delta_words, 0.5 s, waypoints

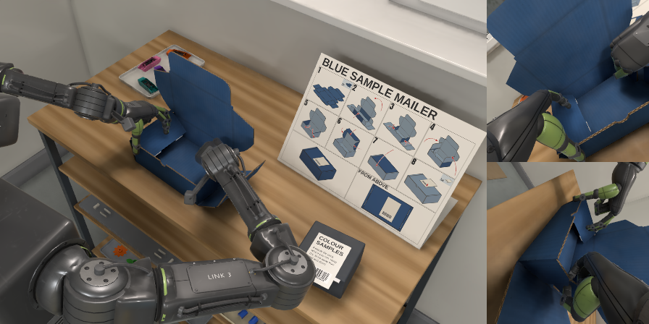R -57 967 866, 37 87 34, -67 0 74, 0, tips 18 35 106, 19 50 107, 6 45 62, -10 43 56, -22 42 51. L -238 928 948, 12 99 3, -66 11 -74, 87, tips 14 7 124, 24 -87 126, 10 -104 124, -10 -40 62, -21 -40 56. Base. Camera 999, 0 73 68, 100 0 0

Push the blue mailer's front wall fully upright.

R right 2 up 11 away 2 tipnear 1 ccw 1 tipleft 3 open 16t500491501i498518501m500496509r500498505l501498505 L left 2 down 8 away 4 tipnear 1 ccw 1 tipleft 1 close 24t502486502i500502499m496514501r500499494l500499496 B500500500
